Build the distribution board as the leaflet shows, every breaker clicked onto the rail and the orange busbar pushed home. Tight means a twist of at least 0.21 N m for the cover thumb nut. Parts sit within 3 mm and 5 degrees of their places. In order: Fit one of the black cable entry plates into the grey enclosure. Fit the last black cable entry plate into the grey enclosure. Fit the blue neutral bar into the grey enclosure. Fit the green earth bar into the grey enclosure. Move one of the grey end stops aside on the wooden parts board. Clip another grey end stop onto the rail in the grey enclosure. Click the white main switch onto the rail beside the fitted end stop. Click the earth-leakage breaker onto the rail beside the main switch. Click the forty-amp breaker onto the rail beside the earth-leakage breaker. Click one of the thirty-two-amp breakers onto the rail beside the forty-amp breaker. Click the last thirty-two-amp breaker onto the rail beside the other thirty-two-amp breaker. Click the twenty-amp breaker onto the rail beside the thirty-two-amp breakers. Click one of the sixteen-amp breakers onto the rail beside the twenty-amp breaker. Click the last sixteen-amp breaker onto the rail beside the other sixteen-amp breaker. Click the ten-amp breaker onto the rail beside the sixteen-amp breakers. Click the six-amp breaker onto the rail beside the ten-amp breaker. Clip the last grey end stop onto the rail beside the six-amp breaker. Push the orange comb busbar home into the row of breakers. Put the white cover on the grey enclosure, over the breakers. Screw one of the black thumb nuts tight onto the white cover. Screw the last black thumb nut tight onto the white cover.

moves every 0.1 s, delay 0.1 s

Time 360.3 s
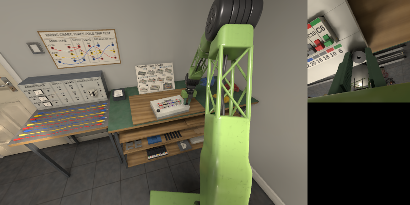C539 R566657439500600500600500506026e558504366 E503538

R500499499500542500500
R500499499500541500500
R500499499500541500500
R500499499500541500500
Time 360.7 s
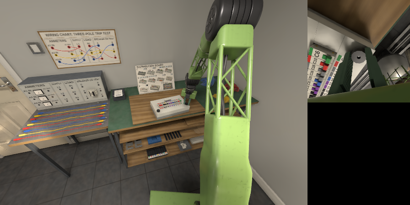C539 R566657439500600500580500440026e558504366 E503538

R499499499500542500500
R499499500500542500500
R499499500500541500500
R500499500500541500500
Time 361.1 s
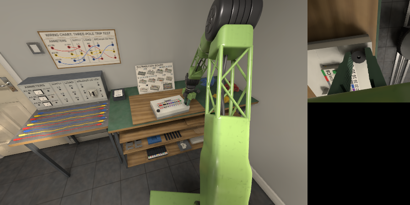C539 R566657439500600500536500407026e558504366 E503538

R500499500500541500500
R499499500500541500500
R499499500500541500500
R499499500500542500500
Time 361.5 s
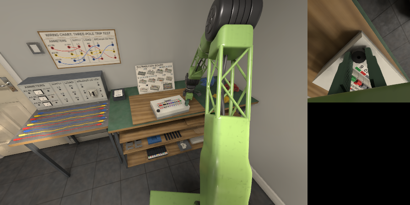C539 R566657439500600500475500403026e558504366 E503538

R500499500500542500500
R500499500500541500500
R499499500501541500500
R499499500501541500500
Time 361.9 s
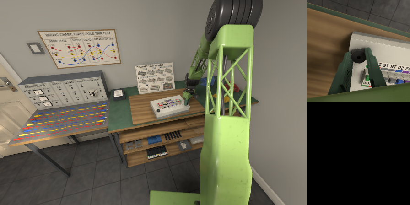C539 R566657439500600500418500442026e558504366 E503538

R500499500500541500500
R500499500500536500500
R500499500500521500500
hold
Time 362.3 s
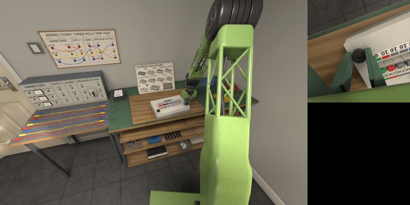C539 R566657439500600500401500487026e558504366 E503538

hold
R500499500500493500510
R500500500500485500508
R500500500500474500500
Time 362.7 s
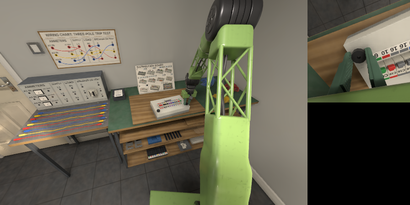C539 R566657439500600500403500477034e558504366 E503538

R500500500500464500500
R500500500500459500500
R500500500500458500500
R500500500500459500500
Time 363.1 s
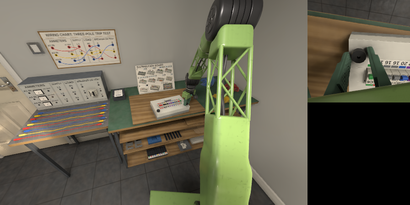C539 R566657439500600500426500433034e558504366 E503538

R500500500500459500500
R500500500500459500500
R500500500500459500500
R500500500500459500500
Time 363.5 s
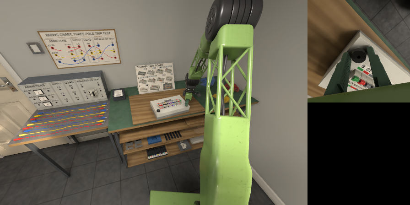C539 R566657439500600500486500401034e558504366 E503538

R500500500500459500500
R500500500500459500500
R500500500500458500500
R500500500500458500500
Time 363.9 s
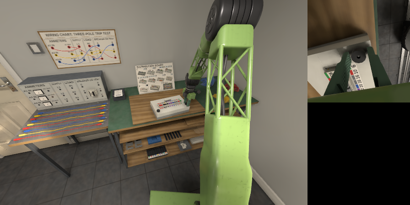C539 R566657439500600500540500408034e558504366 E503538

R500500500500459500500
R500500500500459500500
R500500500500459500500
R500500500500459500500
